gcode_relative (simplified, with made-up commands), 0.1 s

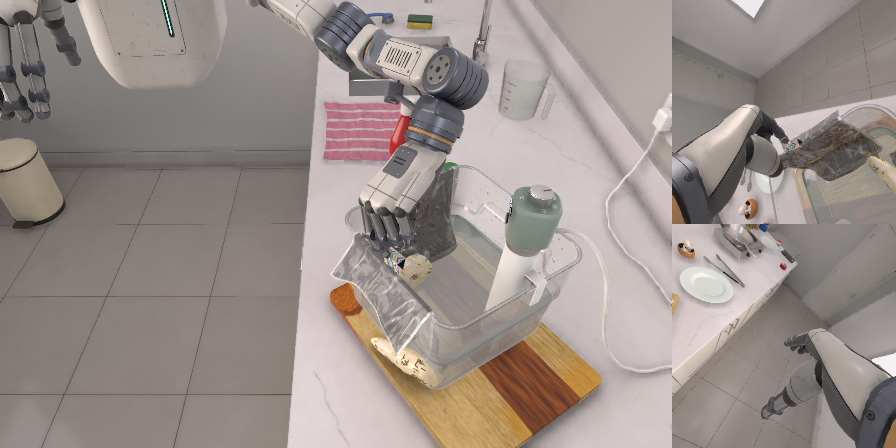R 512 23 481, 0 0 -100, 100 0 0, 96, tips 15 -12 123, 21 106 124, 4 106 125, -13 107 122, -28 104 102. L 573 398 254, 23 13 -96, -49 87 0, 6, tips 16 -32 123, 16 -61 124, 7 -45 62, -10 -43 56, -22 -42 51. Camera 1025 299 730, -72 3 -69, 7 100 -2

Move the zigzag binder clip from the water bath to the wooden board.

T2 G91 G1 X0.3 Y0.1 Z1.7 A0.0 B0.0 C0.0 S0.4
T2 M100 (thumb) 0.3 -3.5 -1.6
T2 M100 (index) 0.8 3.3 -1.5
